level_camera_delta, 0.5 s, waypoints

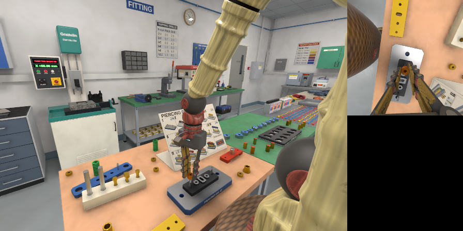R 69 387 507, 0 100 0, -79 0 61, 23. Base. Camera 496, 0 29 96, 100 -1 0

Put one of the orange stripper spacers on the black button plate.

R500509500500500500479
